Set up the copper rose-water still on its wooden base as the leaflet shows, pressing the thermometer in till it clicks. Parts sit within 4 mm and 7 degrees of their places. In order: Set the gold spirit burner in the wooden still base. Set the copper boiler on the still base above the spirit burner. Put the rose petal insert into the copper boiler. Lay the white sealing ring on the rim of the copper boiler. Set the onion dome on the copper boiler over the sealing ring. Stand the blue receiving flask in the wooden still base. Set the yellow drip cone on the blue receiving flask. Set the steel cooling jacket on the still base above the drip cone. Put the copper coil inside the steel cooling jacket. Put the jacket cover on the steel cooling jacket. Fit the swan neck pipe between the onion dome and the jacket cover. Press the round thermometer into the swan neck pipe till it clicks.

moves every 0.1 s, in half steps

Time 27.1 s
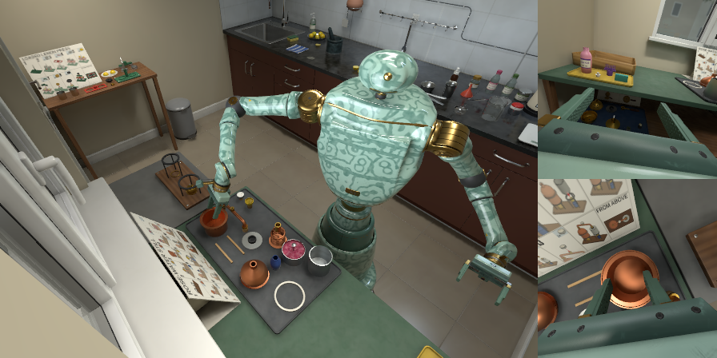C543 R432737448466592480450500587054e458655525 L667744365429508430431505572110e692702464

R501540502
R500546500
R500542500
R500532500
R501522502498500501526
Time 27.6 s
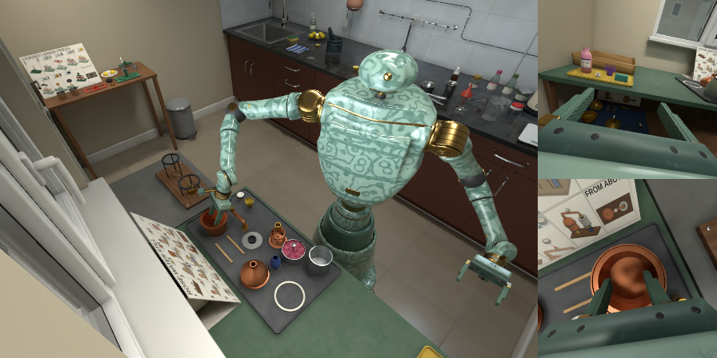C543 R432748448466592480450500587057e457659521 L667744365429508430431505572110e692702464

R500512500
R500504500
hold
R500500500500500500500
R500488500
R500470500
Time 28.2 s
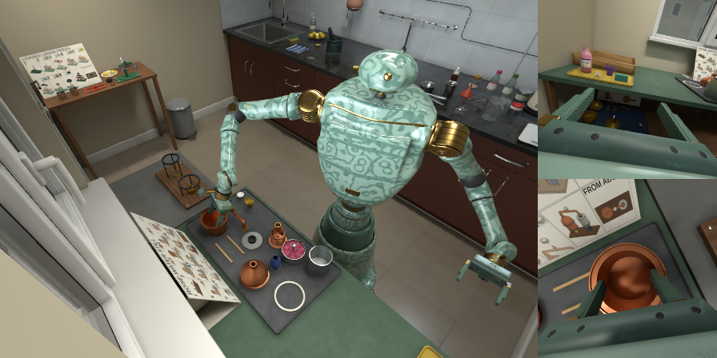C543 R432748448466592480450500587076e457659521 L667744365429508430431505572110e692702464

R500450500
R501442502
R502450499
R499464498
R500480500
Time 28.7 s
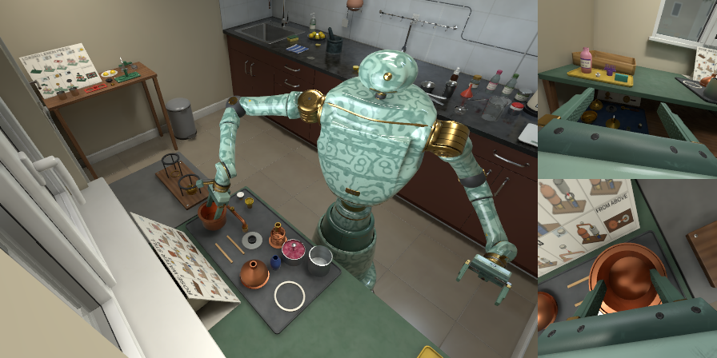C543 R432736448466592480450500587076e458655525 L667744365429508430431505572110e692702464

hold
hold
hold
R486488519500506500500
R472480542500514500500
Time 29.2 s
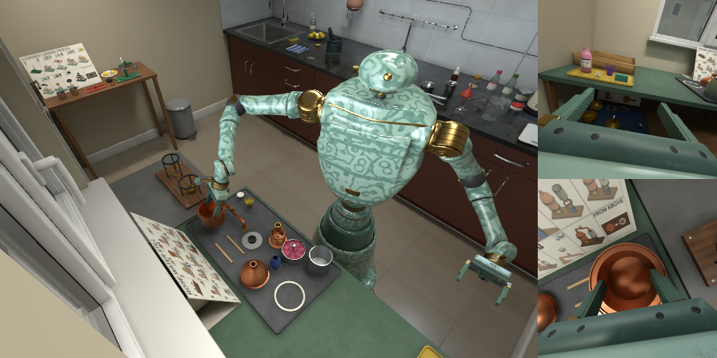C543 R430734451465592481453500588076e458654526 L667744365429508430431505572110e692702464

R457470563500522500500
R446466578500526500500
R442464584500528500500
R440464587500528500500
R437466588500530500500
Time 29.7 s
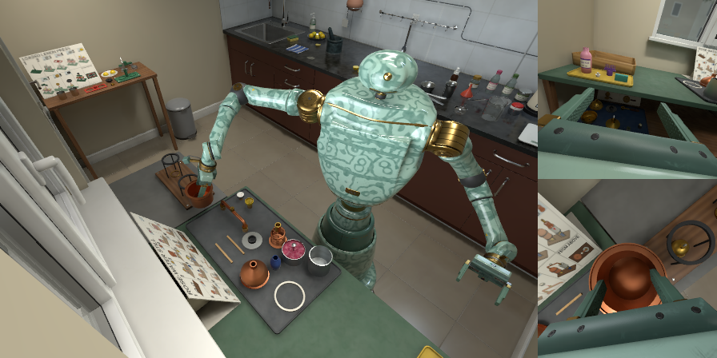C543 R414726472462592490476500597076e462647538 L667744365429508430431505572110e692702464

R439472588500530500500
R440480585499528503500
R444488579501526502500
R465508553500518500500
R483522528500510500500
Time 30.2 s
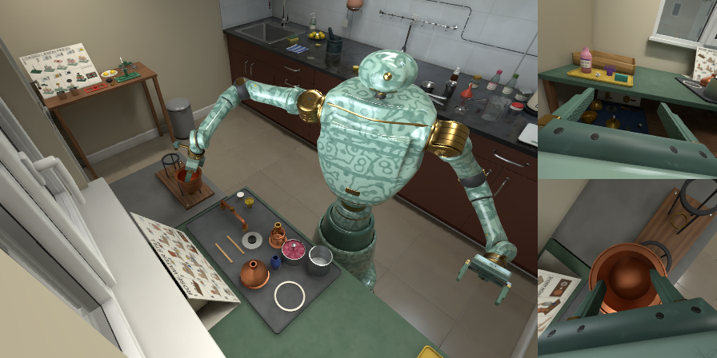C543 R400725491461592498498501600076e464644543 L667744366429508430431505572110e692702464

R495516509
hold
hold
R503498501
hold
hold
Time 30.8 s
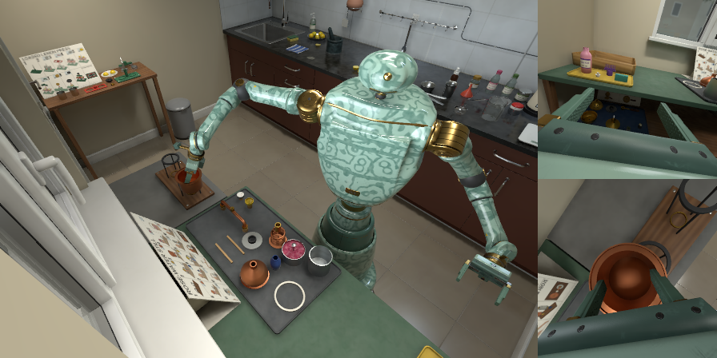C543 R400726491461592499499501600076e464644543 L667744365429508430431505572110e692702464

hold
R493496516
R484498535
R478498548
R475500551501500502500
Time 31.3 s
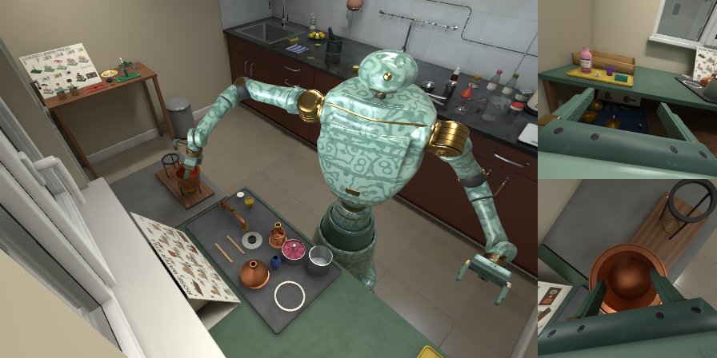C543 R396726499461592499499501600076e465643544 L667744365429508430431505572110e692702464

R479502543
R485506532
R494510517
R500512504
R500512500
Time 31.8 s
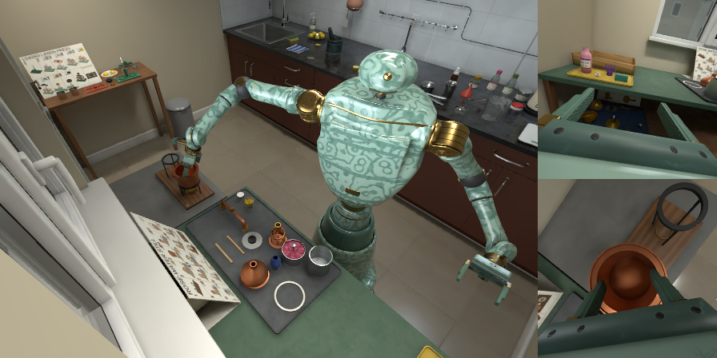C543 R393730505460592499499500600076e465643545 L667744365429508430431505572110e692702464

R500512500
R502506499
hold
hold
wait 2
R500500500500500500490
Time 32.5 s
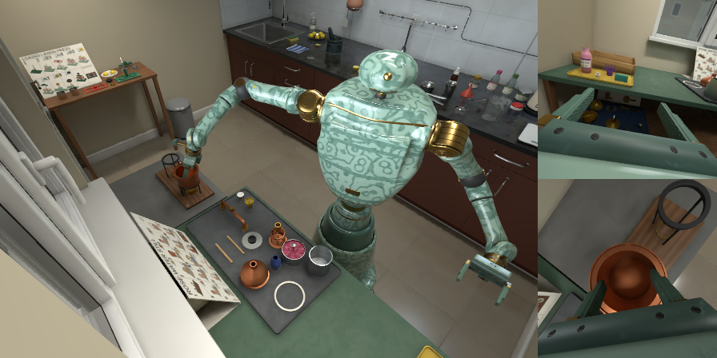C543 R393731505460592499499500600076e465644544 L667744365429508430431505572110e692702464

R500500500500500500490
R500500500500500500490
R500500500500500500494
hold
hold
R501496502
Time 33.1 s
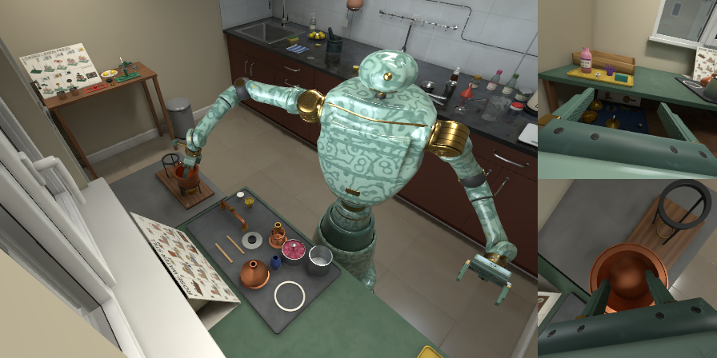C543 R393731504460592499499500600060e464644544 L667744365429508430431505572110e692702464

R501476502e508498514
R503452497
R511440478498496501500
R517442456500490500500
R527468428500484500500
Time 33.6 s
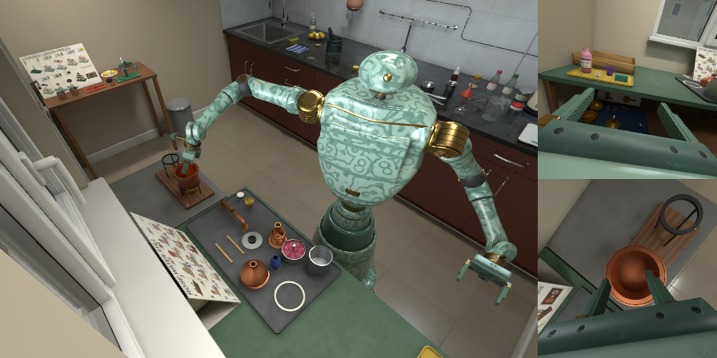C543 R395719500460592498495500600060e467642547 L667744366429508430431505572110e692702464

R536498408500480500500
R544510402500480500500
R549508402498478501500
R551506403498476501500
R555508406498476501497
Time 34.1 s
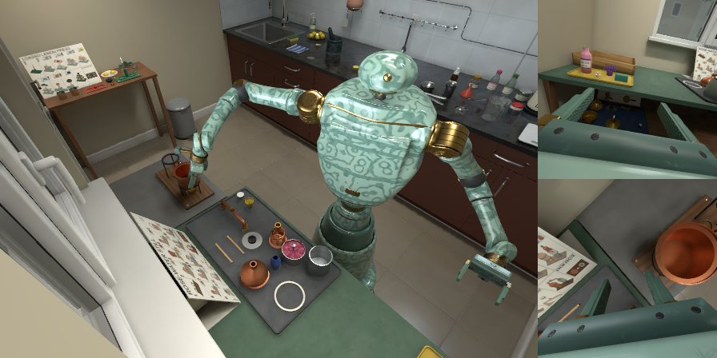C543 R407720474461591489475501597060e463646540 L667744365429508430431505572110e692702464

R560508409498478501500
R563508412500478500486
R567508414500476500500
R571510419498476501500e486512460
R576510421498476501500
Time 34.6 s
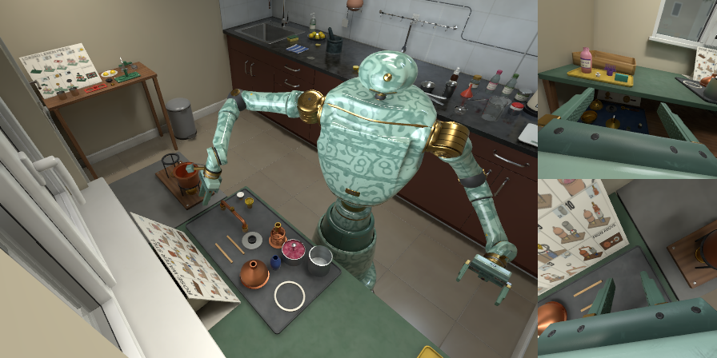C543 R426723450463591480454501589045e459651530 L667744365429508430431505572110e692702464

R577508425498476501500
R582514432500474500500
R585512433501474502500
R588512440499476503500
R591512443498476501500
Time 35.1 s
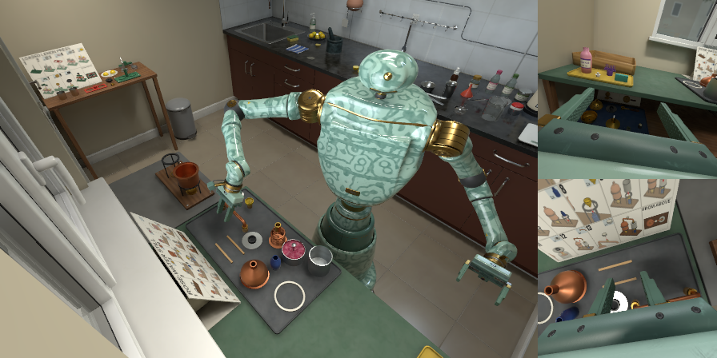C543 R449726432468590471435501576045e456657517 L667744365429508430431505572110e692702464

R594514449500476500500e497520450
R597516452500476500500e499520444
R599514457498476501500
R601514461498476501500
R601516467500478500500
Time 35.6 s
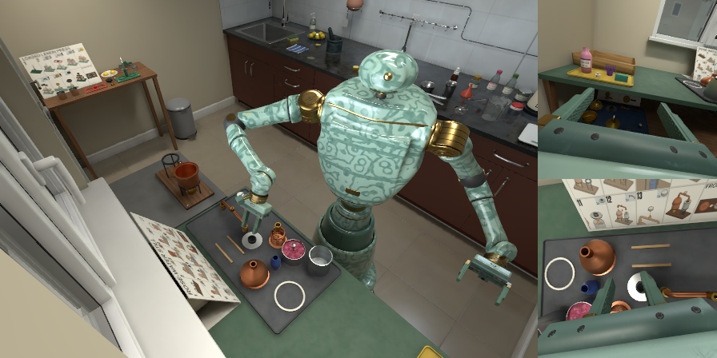C543 R476729420474590464419501559045e457663503 L667744365429508430431505572110e692702464

R605516470500478500500
R602516475500478500500
R606516478500478500500
R602516484498478501500
R592514488498480501500
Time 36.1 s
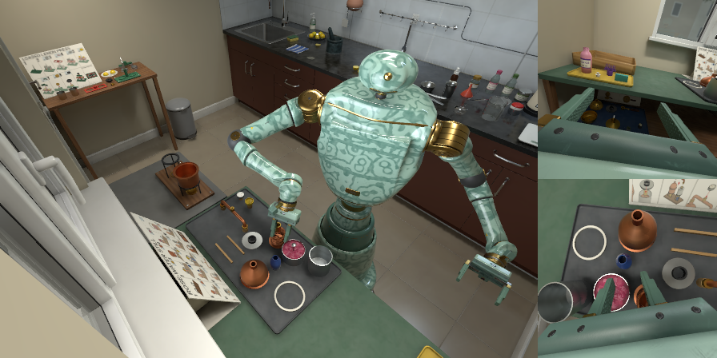C543 R504734414482589459409500541045e462673486 L667744365429508430431505572110e692702464

R574512491500486500500
R550508495500490500500
R525504498
hold
hold
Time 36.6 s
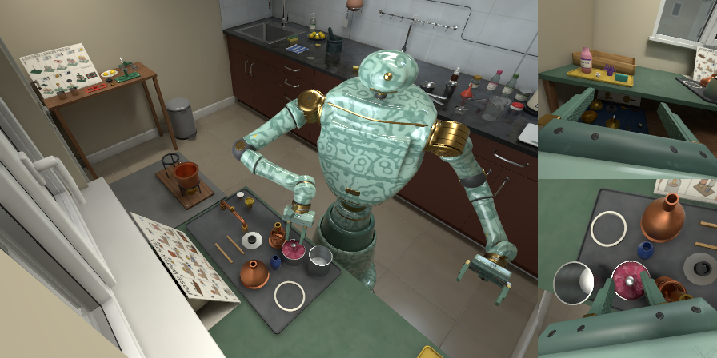C543 R516736413485589457406500534045e466677479 L667744365429508430431505572110e692702464

hold
hold
R500520500
R499540498
R499546498
R500540500
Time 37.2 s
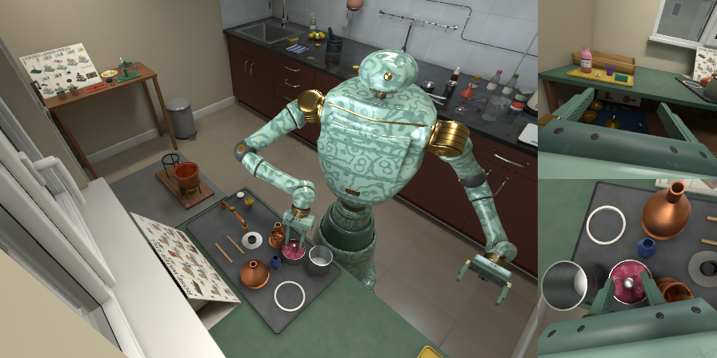C543 R516743412485589458406500534045e468680480 L667744365429508430431505572110e692702464

R499532503
R499524503
R500512500
hold
hold
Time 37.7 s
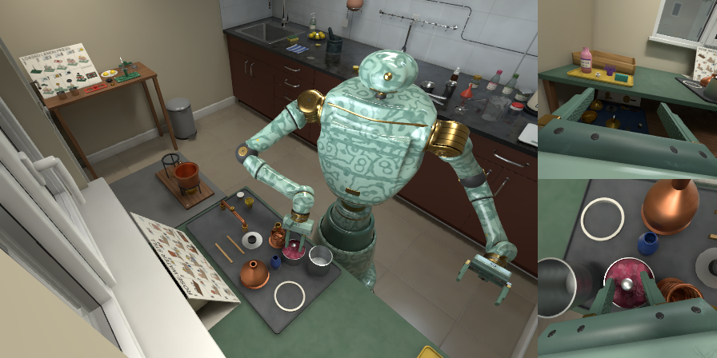C543 R516748412485589457406500534045e469682480 L667744365429508430431505572110e692702464

R501500502500500500468
hold
hold
R500498500
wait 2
R500496500500500500493
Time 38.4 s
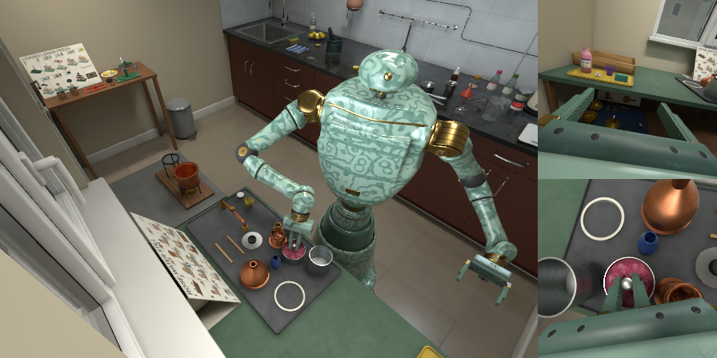C543 R516748412485589458406500534017e469682480 L667744365429508430431505572110e692702464

R500484500
R500468500
R500454500500500500504
R500446500
R500452500
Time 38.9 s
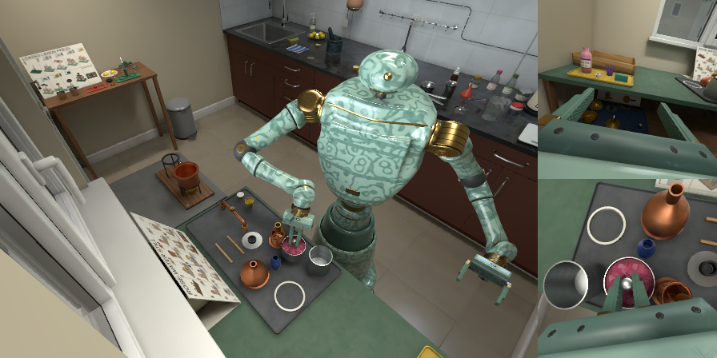C543 R516739412485589458406500534017e467678480 L667744365429508430431505572110e692702464

R500464500e491478493
R500482500e496486495
R500494500e499494498
hold
hold
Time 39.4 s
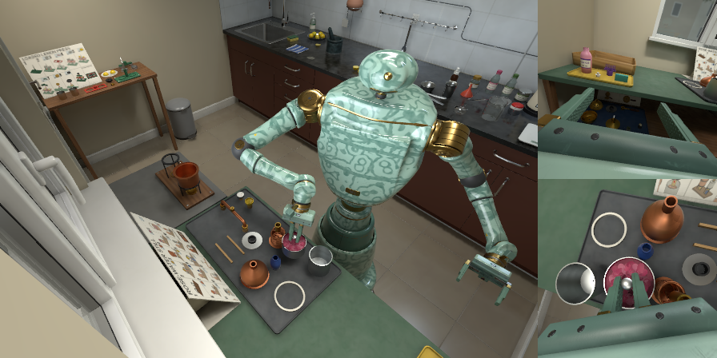C543 R516734412485589458406500534017e466675479 L667744365429508430431505572110e692701463

R500474500
R500446500
R496422502
R486410502500502500500
R450428505500510500500
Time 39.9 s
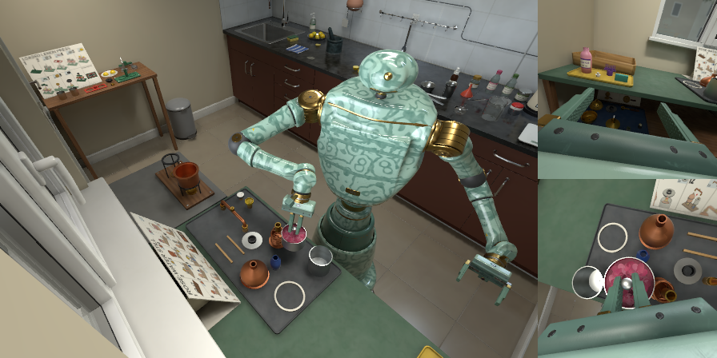C543 R514719412485589457406500534017e463667478 L667744365429508430431505572110e692701463

R413458510500520500500
R393474513500526500500
R388482516500526500500
R389486519500526500500
R391488525500526500500
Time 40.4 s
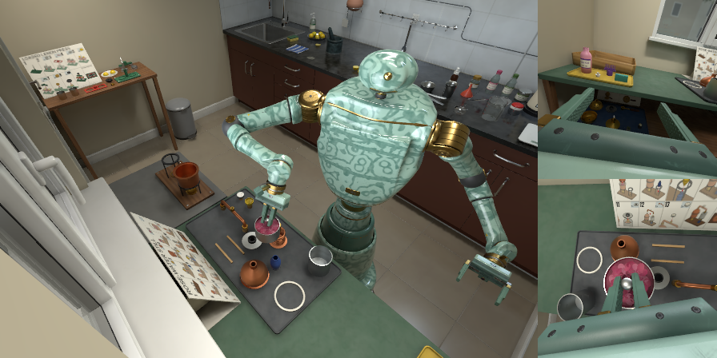C543 R487712416477590462416500554017e457659495 L667744365429508430431505572110e692701463

R394486530498526501500
R394486537499526503500
R396488542501526502500
R398488546500528500500
R402488551500528500500
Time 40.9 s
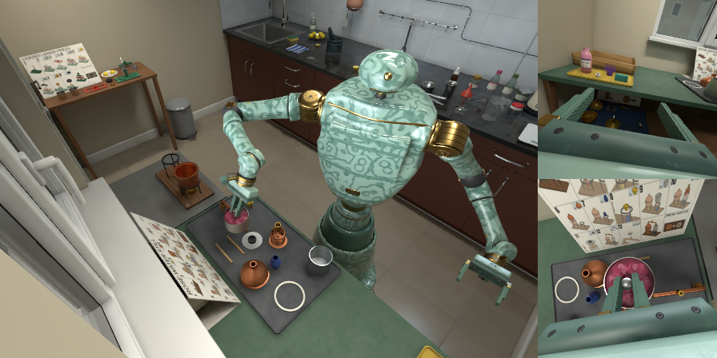C543 R458709425468589469432500573017e455654512 L667744365429508430431505572110e692701463

R407488558500528500500
R409490563501528502500
R410490569501528502500
R415492573500526500500
R420492578500528500500
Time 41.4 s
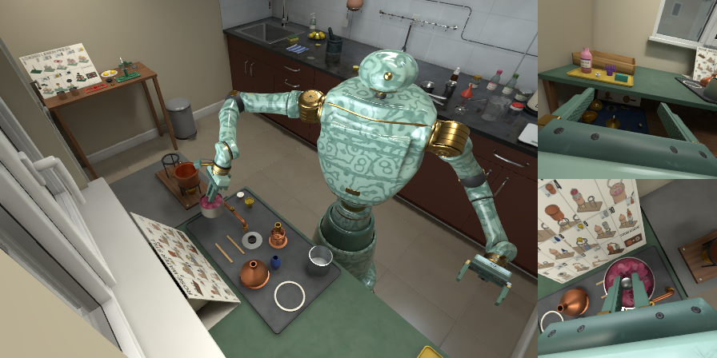C543 R433707442461590479453500588017e458649527 L667744365429508430431505572110e692701463

R423492581501528502500
R429494585501526502500
R433494590500526500500
R438494592500526500500
R442496595500526500500
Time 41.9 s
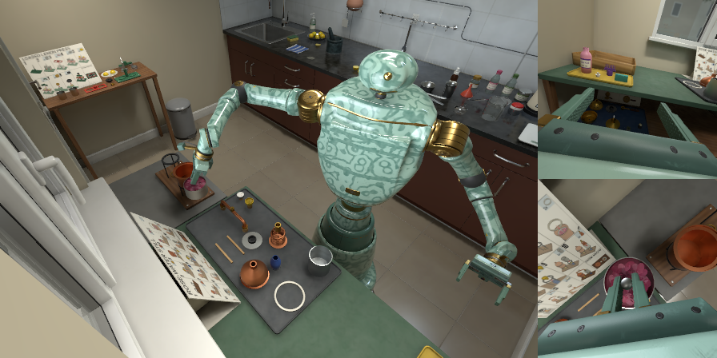C543 R413705466457589489477500597017e462645539 L667744365429508430431505572110e692701463

R446498595501524502500
R451500596501524502500e519492536
R459502590500522500500e519494531
R471508566500516500500e513496521
R483516537502508499500
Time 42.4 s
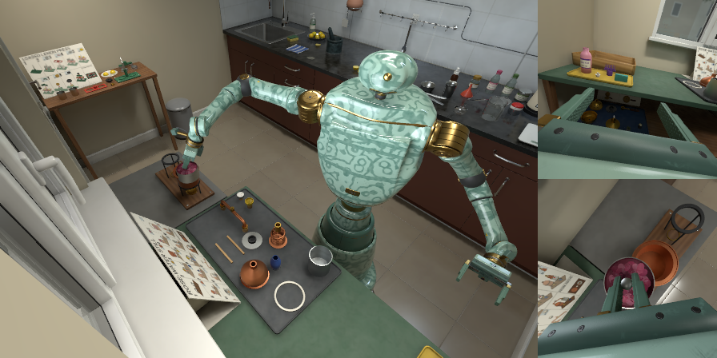C543 R400706489455589498497500600017e467642548 L667744366429508430431505572110e692702464

R492512516
R499504503500502500500
hold
hold
hold
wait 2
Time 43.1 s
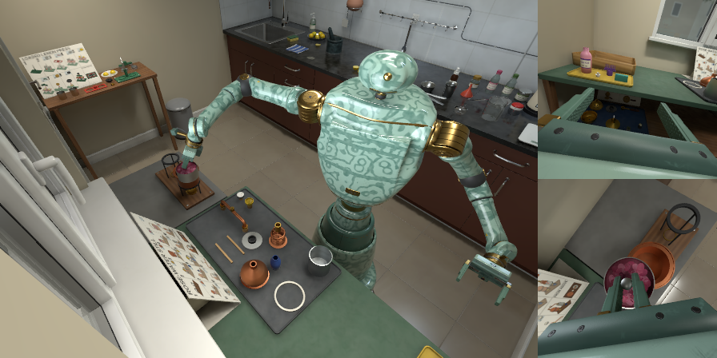C543 R399708491455589500499500600017e467642548 L667744365429508430431505572110e692702464

hold
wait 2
R493498516
R483500533501500502500
R478500546
R475502551
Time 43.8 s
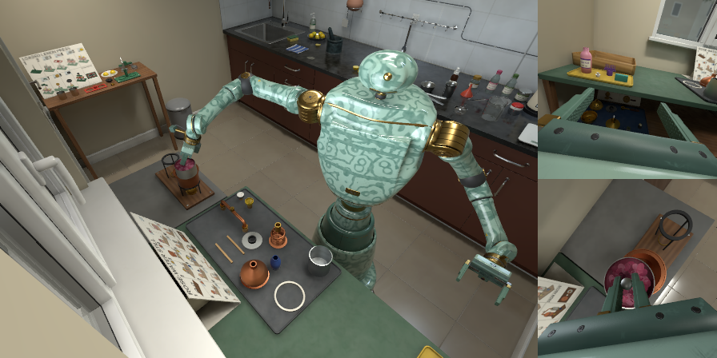C543 R395708498455589500499500600017e468641550 L667744365429508430431505572110e692702464

R480508545
R485514532
R492518518
R497518508
R500516500
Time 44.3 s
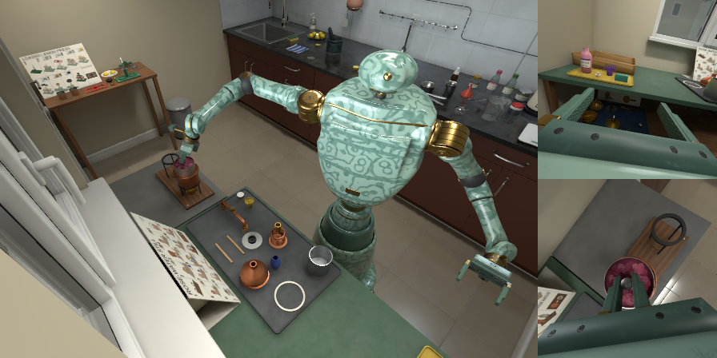C543 R392713504455589500499499600017e469641551 L667744365429508430431505572110e692702464

R502514499
R502508499
hold
hold
R500522500
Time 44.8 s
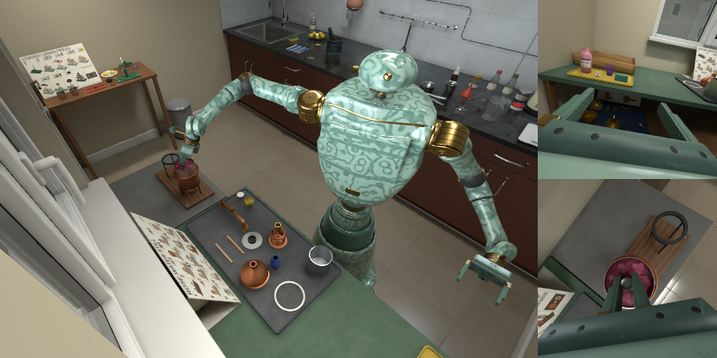C543 R392715504455589500499500600017e469641550 L667744365429508430431505572110e692702464

R500546500
R500552500
R500548500
R502538499
R501524502
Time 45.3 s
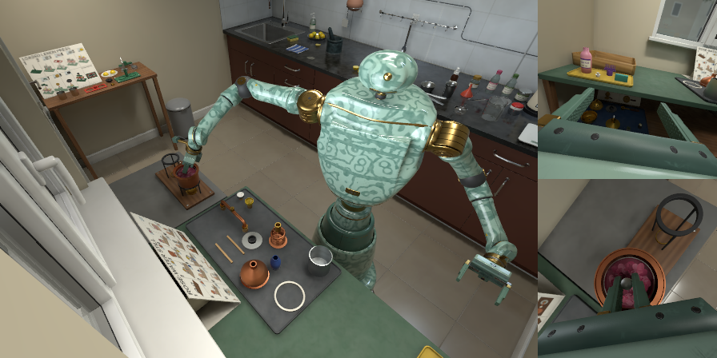C543 R392728504455589500499499600017e466644546 L667744365429508430431505572110e692702464

R500510500
hold
hold
R501500502500500500517
hold
hold
